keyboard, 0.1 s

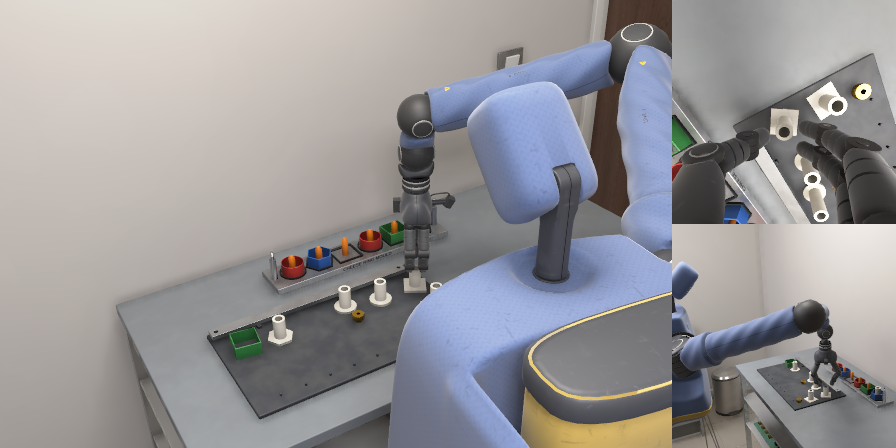R 130 929 1438, -1 100 0, -4 0 -100, 35, tips 0 -30 176, 15 28 178, -15 28 178. Base. Camera 1822, -3 50 87, 100 6 0

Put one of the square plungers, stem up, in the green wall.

> a1 f7
